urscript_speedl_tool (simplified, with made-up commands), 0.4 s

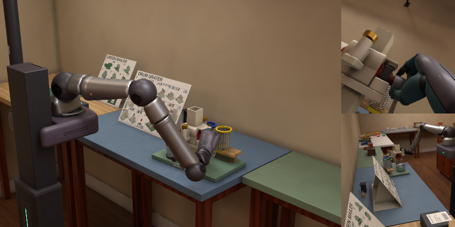R 162 719 1783, 33 32 89, 15 -95 28, 18, tips 15 24 124, 15 68 126, 6 46 62, -10 43 56, -22 42 50. Base. Camera 1759, 0 32 95, 100 0 0

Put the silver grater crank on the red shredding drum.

speedl(in_tool([0.000, 0.000, 0.000, 0.00, 0.00, 0.00]), a=5)
rq_move(204)
set_thumb([-0.004, -0.059, 0.014])
set_index([-0.008, 0.059, 0.018])
set_middle([0.000, 0.000, 0.000])
set_ring([0.000, 0.000, 0.000])
set_little([0.000, 0.000, 0.000])
set_base([0.000, 0.000, 0.000])
